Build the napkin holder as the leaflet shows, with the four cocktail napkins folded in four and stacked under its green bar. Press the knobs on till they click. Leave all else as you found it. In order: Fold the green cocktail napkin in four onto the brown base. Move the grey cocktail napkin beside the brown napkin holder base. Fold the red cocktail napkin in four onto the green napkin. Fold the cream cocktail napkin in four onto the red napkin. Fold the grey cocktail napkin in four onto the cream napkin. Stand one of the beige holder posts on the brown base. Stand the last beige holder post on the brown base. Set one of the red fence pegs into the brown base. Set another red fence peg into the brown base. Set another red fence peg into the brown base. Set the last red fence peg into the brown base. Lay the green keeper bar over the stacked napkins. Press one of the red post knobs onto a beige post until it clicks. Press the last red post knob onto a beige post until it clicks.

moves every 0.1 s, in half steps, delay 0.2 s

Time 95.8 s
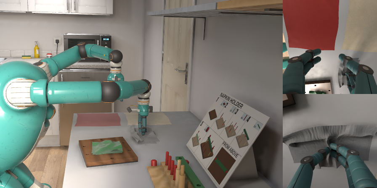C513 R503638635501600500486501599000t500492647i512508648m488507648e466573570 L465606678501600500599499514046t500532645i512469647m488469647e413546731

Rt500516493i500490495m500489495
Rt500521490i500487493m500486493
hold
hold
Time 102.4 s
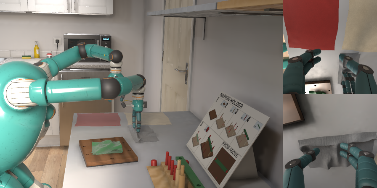C513 R496632634500600500487500599054t500464645i512535646m488534647e467569565 L465606679501600500599499514046t500532645i512469647m488469647e413546731

R482508516500508500500
R481508514500508500500m500501500
R486506510
hold
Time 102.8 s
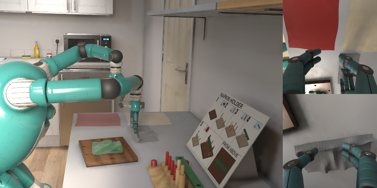C513 R492633637500600500492500600061t500460645i512539646m488538647e467569567 L465606679501600500599499514046t500532645i512469647m488469647e413546731

hold
hold
R500506500
R500514500
R500518500
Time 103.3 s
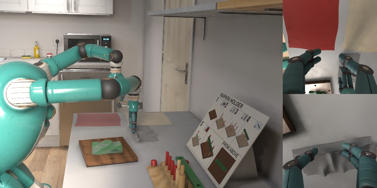C513 R491634639500600500494500600062t500460645i512539646m488539646e467570568 L465606679501600500599499514046t500532645i512469647m488469647e413546731

R500516500
R500512500
R500508500
R500504500
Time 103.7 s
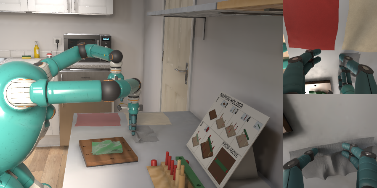C513 R491637639500600500494500600062t500460645i512539646m488539646e467572568 L465606679501600500599499514046t500532645i512469647m488469647e413546731

hold
hold
Rt500505500i500495500m500495500
hold
Rt500505500i500495500m500495500
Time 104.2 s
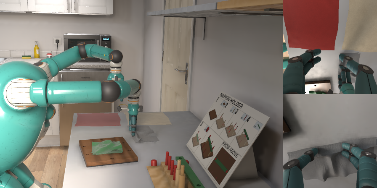C513 R491638639500600500494500600061t500460645i512539646m488539646e467572568 L465606679501600500599499514046t500532645i512469647m488469647e413546731

Rt500505500i500495500m500495500
Rt500505500i500495500m500495500
Rt500505500i500495500m500495500
Rt500505500i500495500m500495500
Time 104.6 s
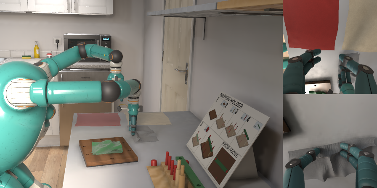C513 R491638639500600500494500600048t500467646i512533646m488533646e467572568 L465606679501600500599499514046t500532645i512469647m488469647e413546731

Rt500505500i500495500m500495500
Rt500505500i500495500m500495500
Rt500505500i500495500m500495500
Rt500505500i500496500m500495500
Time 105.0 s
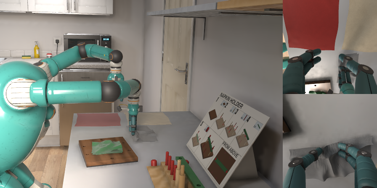C513 R491638639500600500494500600039t500473646i512528646m488529646e467572568 L465606679501600500599499514046t500532645i512469647m488469647e413546731

Rt500505500i500496500m500495500
Rt500505500i500496500m500495500
Rt500505500i500496500m500495500
Rt500505500i500496500m500495500
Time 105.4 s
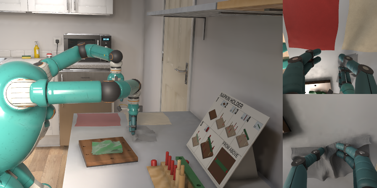C513 R491638639500600500494500600027t500479646i512523646m488523646e467572568 L465606679501600500599499514046t500532645i512469647m488469647e413546731

Rt500505500i500496500m500495500
R500504500t500505500i500496500m500495500
Rt500505500i500496500m500495500
Rt500506500i500496500m500495500
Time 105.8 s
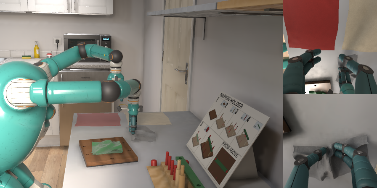C513 R491638639500600500494500600018t500484646i512519646m488519646e467572568 L465606678501600500599499514046t500532645i512469647m488469647e413546731

R500504500t500506500i500496500m500495500
Rt500506499i500495500m500495500
Rt500506499i500495500m500495500
Rt500501500i500495500m500495500
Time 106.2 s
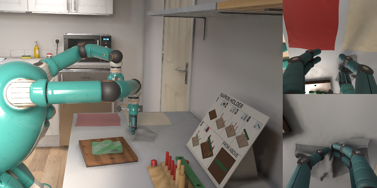C513 R491638638500600500494500600008t500489646i512515647m488514647e467572568 L465606678501600500599499514046t500532645i512469647m488469647e413546731

Ri500494500m500494500
Ri500499499m500494499
Rt500501499i500500499m500493499
Rm500493499
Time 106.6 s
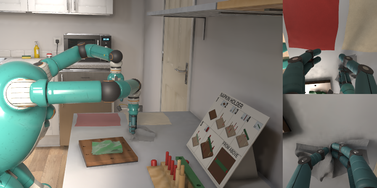C513 R491638639500600500494500600005t500489646i512513647m488509647e467572568 L465606679501600500599499514046t500532645i512469647m488469647e413546731

hold
Rt500504498i500498499m500497498
Rt500510496i500493498m500494497
Rt500515493i500489496m500490495
Rt500517492i500488495m500488494
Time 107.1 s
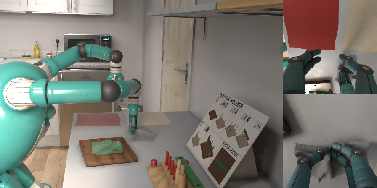C513 R491638639500600500494500600004t500488646i512514647m488506647e467572568 L465606679501600500599499514046t500532645i512469647m488469647e413546731

hold
Ri500490496
Rt500514493m500489495
hold
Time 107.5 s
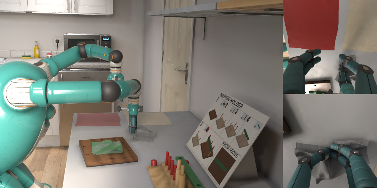C513 R491638639500600500494500600000t500491645i512510645m488505646e467572568 L465606679501600500599499514046t500532645i512469647m488469647e413546731

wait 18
R500500500
R500496500
R500494500
R500494500
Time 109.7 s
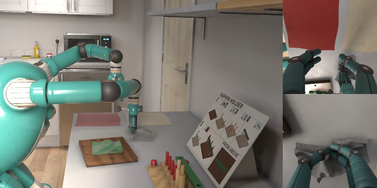C513 R491638639500600500494500600000t500491645i512509645m488505646e467572568 L465606679501600500599499514046t500532645i512469647m488469647e413546731

R500494500
R500492500
R500486500502500493500
R500482500503498489500
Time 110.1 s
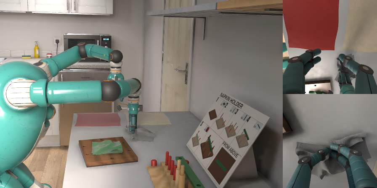C513 R491637639500600500494500600000t500492645i512509645m488505646e467572568 L465606679501600500599499514046t500532645i512469647m488469647e413546731

R500480500502496487500e500478487
R500480500502496487500e500474492
R501478502502496487500
R502480501502496487500
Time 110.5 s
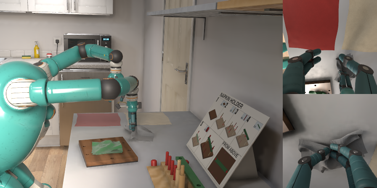C513 R491633639508600501492499600000t500492645i512509645m488505646e467567565 L465606679501600500599499514046t500532645i512469647m488469647e413546731

R502482499502496487500
R502482499502498487500
R500488500502498491500
hold
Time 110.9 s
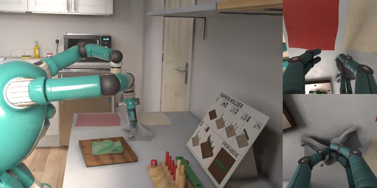C513 R491629639518598503489498599000t500492645i512509645m488505646e467564563 L465606679501600500599499514046t500532645i512469647m488469647e413545731

hold
hold
R502486499499500502500
R504470501
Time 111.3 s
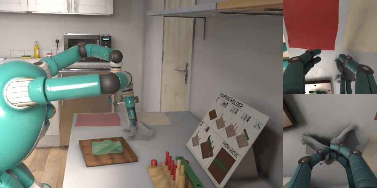C513 R491628639520598504489498599000t500492645i512509645m488505646e467563563 L465606679501600500599499514046t500532645i512469647m488469647e413545731

R506462500499498504500
R506464498497496505500
R508464500497498505500
R506464500499498504500
